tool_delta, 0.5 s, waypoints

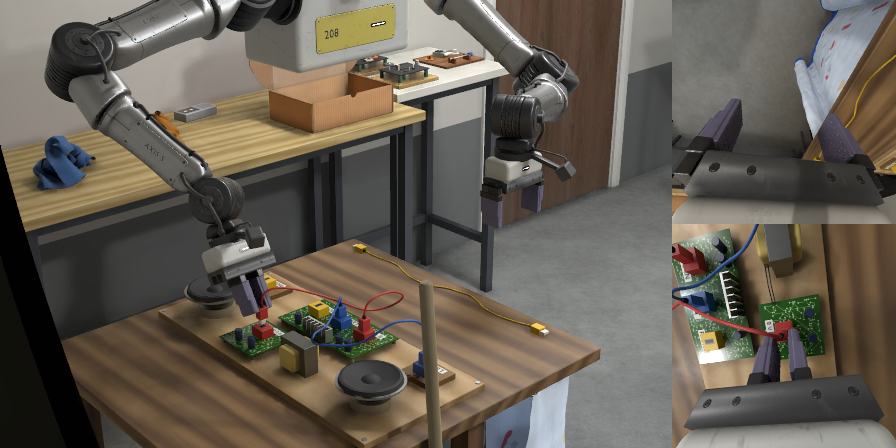R -142 740 1480, 33 86 -39, -77 0 -64, 14. L 294 701 1751, 0 100 0, -76 0 -65, 94. Base. Camera 807, -1 38 93, 100 2 0

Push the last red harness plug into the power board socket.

R495500507500500500486 L500500500 B500500500
